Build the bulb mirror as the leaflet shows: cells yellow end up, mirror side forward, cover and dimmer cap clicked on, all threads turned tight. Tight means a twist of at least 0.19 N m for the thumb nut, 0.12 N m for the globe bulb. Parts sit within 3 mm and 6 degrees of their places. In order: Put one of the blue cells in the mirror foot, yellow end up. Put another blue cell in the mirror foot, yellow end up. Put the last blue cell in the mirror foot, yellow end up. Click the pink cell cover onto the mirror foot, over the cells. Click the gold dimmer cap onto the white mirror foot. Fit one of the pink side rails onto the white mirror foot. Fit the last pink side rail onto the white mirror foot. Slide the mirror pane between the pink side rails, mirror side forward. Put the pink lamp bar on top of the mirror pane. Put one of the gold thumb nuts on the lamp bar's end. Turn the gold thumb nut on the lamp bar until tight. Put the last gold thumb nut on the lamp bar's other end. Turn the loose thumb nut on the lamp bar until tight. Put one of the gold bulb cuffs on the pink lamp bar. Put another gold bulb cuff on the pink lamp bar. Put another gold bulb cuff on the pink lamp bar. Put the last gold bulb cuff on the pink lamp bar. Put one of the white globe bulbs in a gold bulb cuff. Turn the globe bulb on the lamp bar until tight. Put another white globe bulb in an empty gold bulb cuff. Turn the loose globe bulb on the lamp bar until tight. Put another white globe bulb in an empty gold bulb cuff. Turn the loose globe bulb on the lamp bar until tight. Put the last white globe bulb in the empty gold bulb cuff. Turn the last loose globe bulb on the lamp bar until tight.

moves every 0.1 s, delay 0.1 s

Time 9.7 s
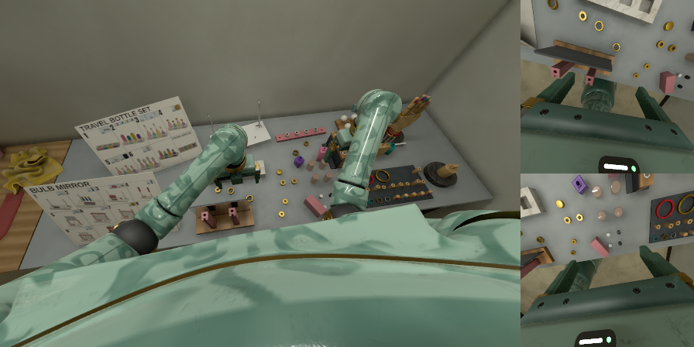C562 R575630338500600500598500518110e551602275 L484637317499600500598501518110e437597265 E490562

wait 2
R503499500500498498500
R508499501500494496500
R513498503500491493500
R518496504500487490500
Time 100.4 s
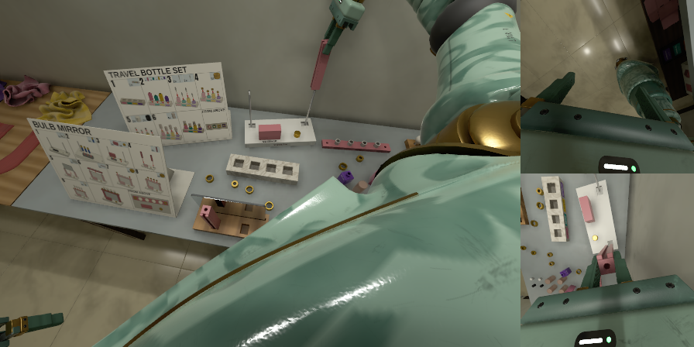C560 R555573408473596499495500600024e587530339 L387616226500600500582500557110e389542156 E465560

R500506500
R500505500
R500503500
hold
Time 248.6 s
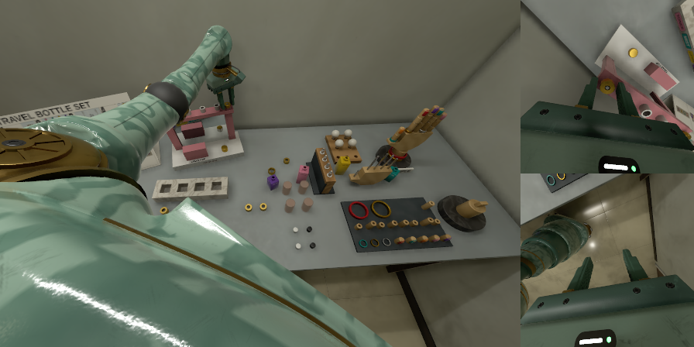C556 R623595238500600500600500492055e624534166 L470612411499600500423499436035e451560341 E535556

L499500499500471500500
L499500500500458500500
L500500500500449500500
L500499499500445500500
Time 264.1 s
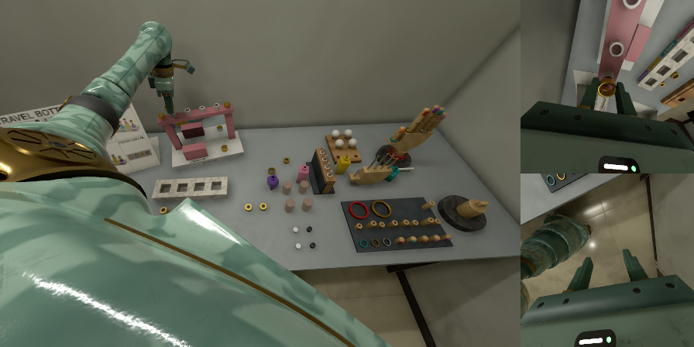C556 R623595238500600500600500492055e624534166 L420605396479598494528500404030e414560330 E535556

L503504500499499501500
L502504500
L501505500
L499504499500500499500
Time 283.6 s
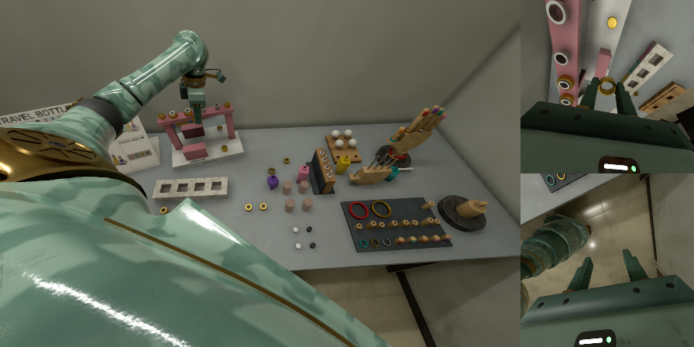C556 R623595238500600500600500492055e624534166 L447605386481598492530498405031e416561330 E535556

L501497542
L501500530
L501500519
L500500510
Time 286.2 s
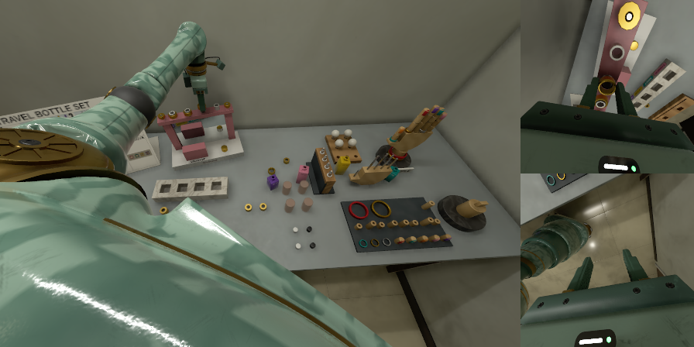C556 R623595238500600500600500492055e623534166 L447608404490599496531499405031e431560337 E535556

L499504500501500495500
L499505500
L499506500
L499506499
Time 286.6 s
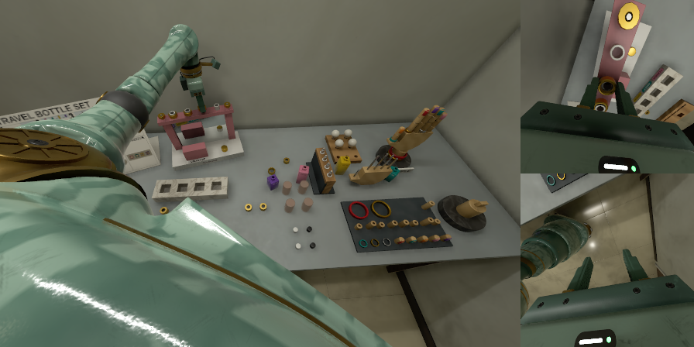C556 R623595238500600500600500492055e624534166 L447609404499600498530499405031e428561336 E535556

L500505499
L500503500
hold
hold
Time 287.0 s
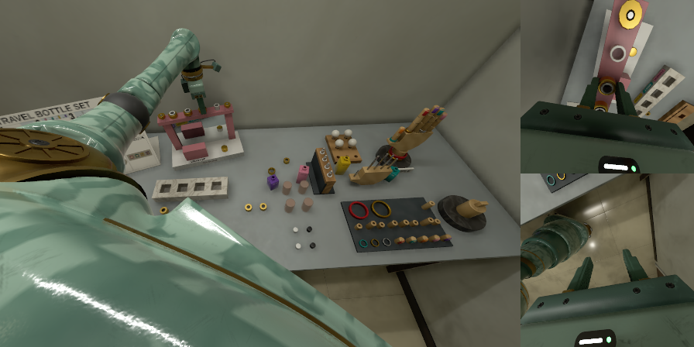C556 R623595238500600500600500492055e624534166 L447611404498600498530499405031e428562336 E535556

hold
L500500500
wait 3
L500500500500500500519
hold
hold
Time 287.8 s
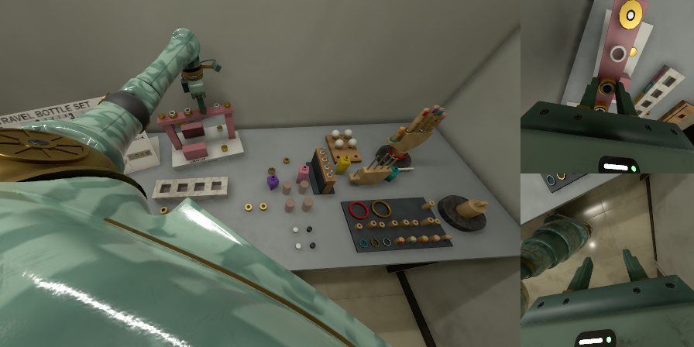C556 R623595238500600500600500492055e624534166 L447611404498600498530499405035e429562336 E535556

hold
L500496500
L500488499
L504481497
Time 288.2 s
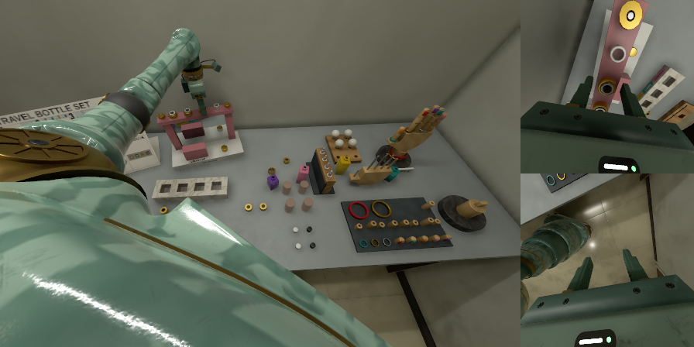C556 R623595238500600500600500492055e624534166 L447611404498600498530499405050e429562336 E535556

L516479490500498500500
L530484482500497500500
L540495476500497499500
L545508473500496499500
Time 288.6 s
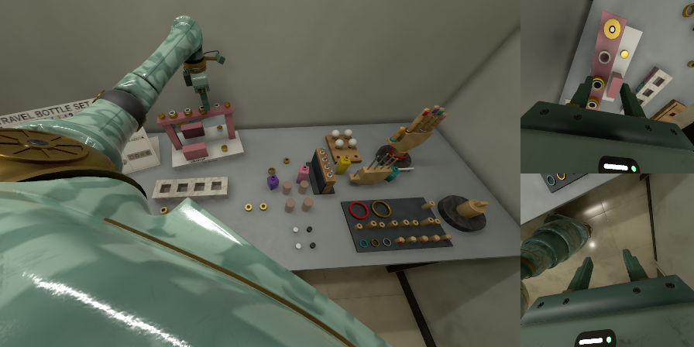C556 R623595238500600500600500492055e624534166 L454603400498600499533500405050e427561336 E535556

L544520474499495499500
L542528476499495499500
L541534477500495499500
L539535478500496500500e519524492
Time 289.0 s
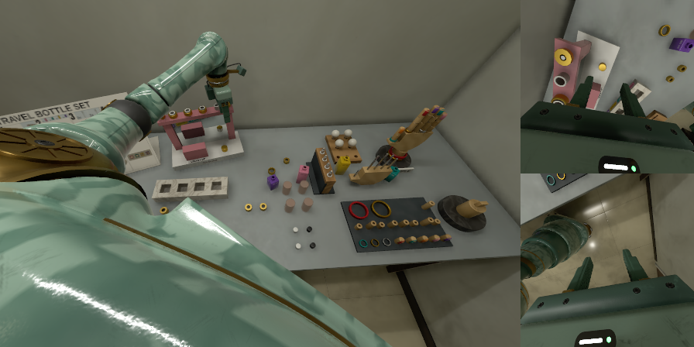C556 R623595238500600500600500492055e624534166 L472610390499600499539500408050e429566334 E535556

L538534478500496500500
L539535478500496499500
L538534478500496499500
L537534478500496499500
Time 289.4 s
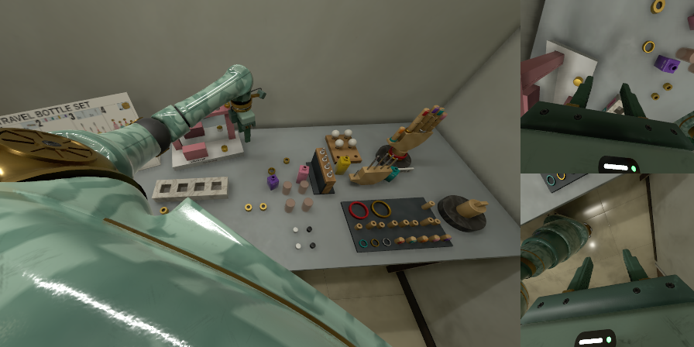C556 R623595238500600500600500492055e624534166 L489626380499600499545500411050e438576331 E535556

L538534478501496499500
L537534479501495499500
L535531480501496499500
L530527483500497500500
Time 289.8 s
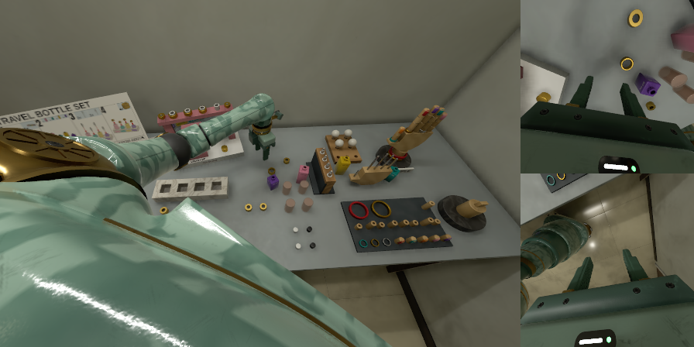C556 R623595238500600500600500492055e624534166 L506641371500600500551500414050e449584326 E535556

L522520487500498500500
L513512492501498499500
L506505496
hold
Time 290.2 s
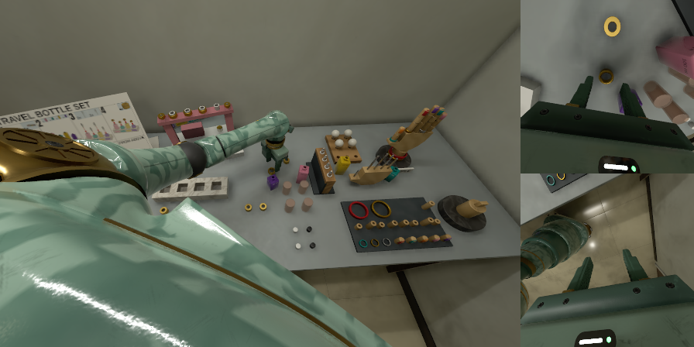C556 R623595238500600500600500492055e623534166 L516650365500600500554500416050e457587323 E535556

hold
hold
hold
L497508501
L495517502
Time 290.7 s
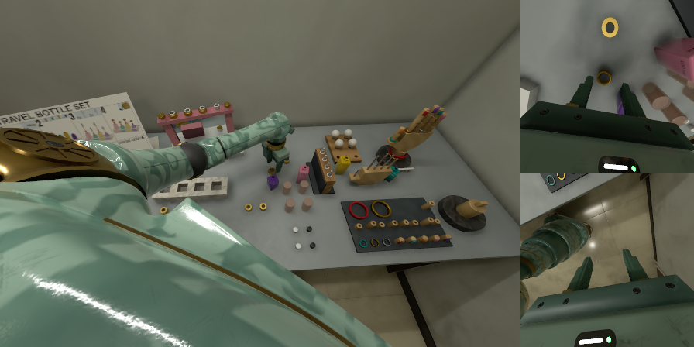C556 R623595238500600500600500492055e624534166 L516651365500600500554500416050e458588323 E535556

L496520502
L498518502
L499513500
L500507500500500500500
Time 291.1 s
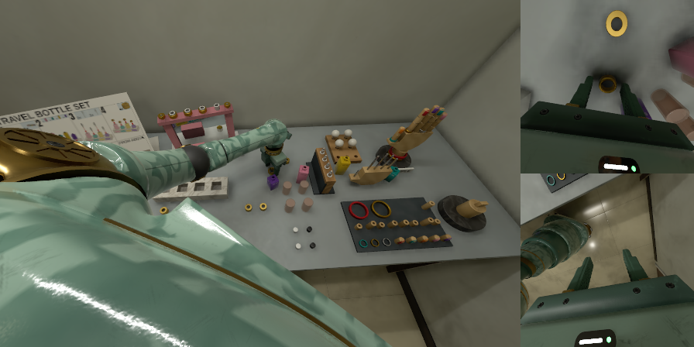C556 R623595238500600500600500492055e624534166 L515659365500600500554500416050e459588322 E535556

L499503500
hold
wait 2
L500499500500500500460
L500499500500500500460
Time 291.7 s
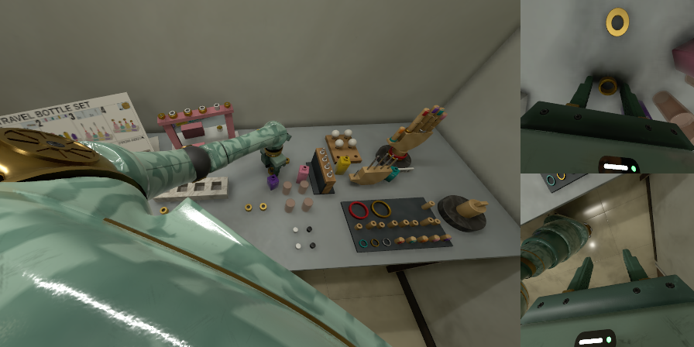C556 R623595238500600500600500492055e624534166 L515661365500600500554500416050e460589321 E535556

L500500500500500500461
hold
hold
hold
L500494500
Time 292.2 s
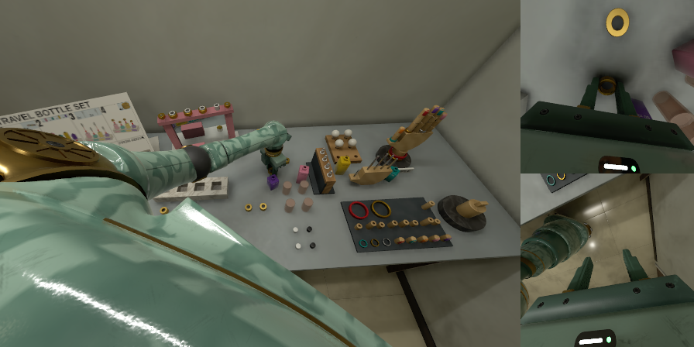C556 R623595238500600500600500492055e624534166 L515661366500600500554500416030e460589321 E535556

L500484499
L494474503500501501500
L485465510499502502500
L478461517498503502500
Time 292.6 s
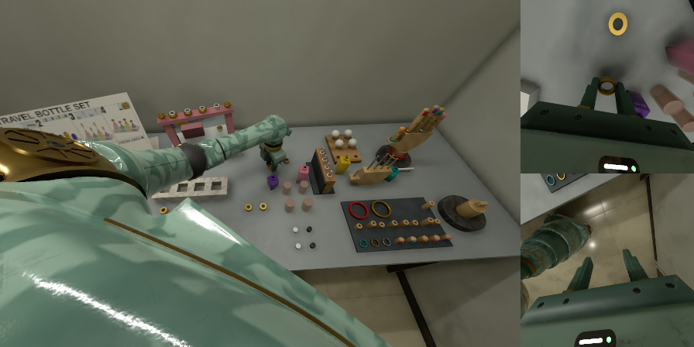C556 R623595238500600500600500492055e623534166 L513653367499600500553500415030e457588322 E535556

L474461520498504503500
L472461522498505504500
L471461522498505504500
L471461522498504503500
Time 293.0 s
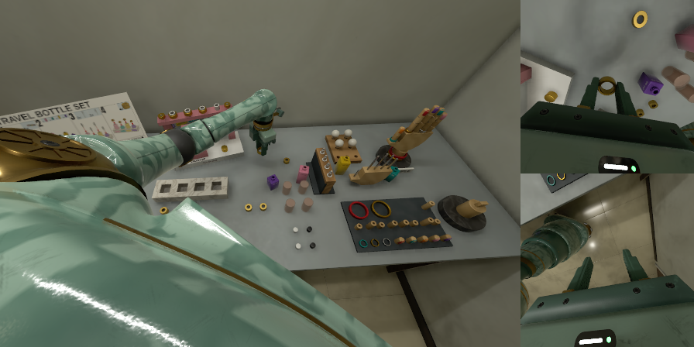C556 R623595238500600500600500492055e624534166 L502635375495600498548501412030e451582328 E535556

L471461522499504503500
L471461522499504504500
L471461522498504504500
L471463522498504504500
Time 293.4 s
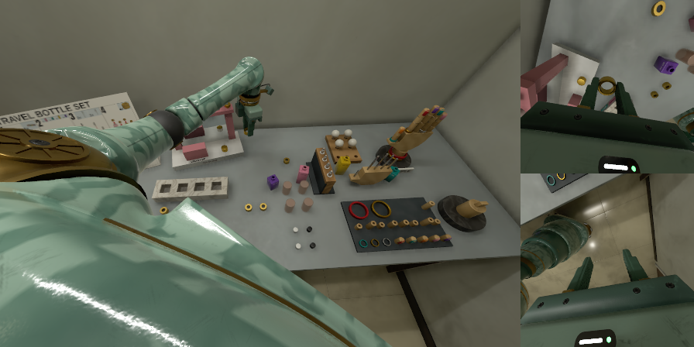C556 R623595238500600500600500492055e624534166 L489619385490599497542501409030e445573334 E535556

L470464523498505504500
L468468525498505504500
L464475527499505504500e503483508
L463485528499504503500
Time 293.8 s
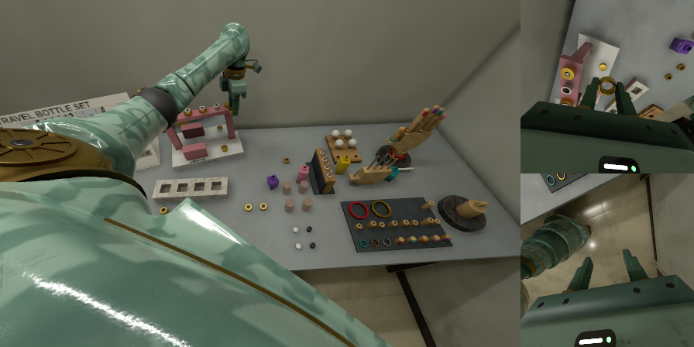C556 R623595238500600500600500492055e624534166 L476604396485599494536500407030e444562340 E535556

L466496527499503503500
L472502523500503503500
L480505516
L488504509501501502500
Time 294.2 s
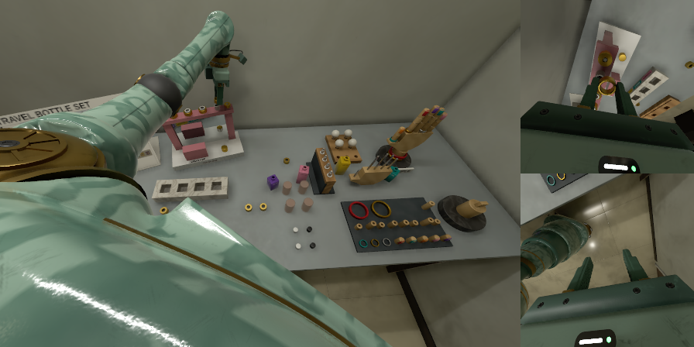C556 R623595238500600500600500492055e624534166 L462602406481598492531499405030e448556342 E535556

L495502504501501501500
hold
hold
hold
hold
